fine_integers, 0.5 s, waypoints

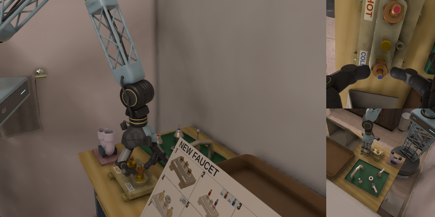R 620 -161 882, 0 0 -100, 87 50 0, 36, tips 0 -31 158, 30 103 172, 0 28 160, -30 109 170. Camera 597 -1047 1453, 11 93 -36, 99 -12 -1
62004,-16086,88219,-15678,-27183,15,3607,0,-3126,15841,3034,10280,17232,0,2811,16012,-3034,10866,16986

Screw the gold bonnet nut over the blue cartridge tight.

61800,-16071,88419,-3889,-31136,11,3679,0,-3126,15741,3034,12403,15763,0,2869,16016,-3034,11881,16202
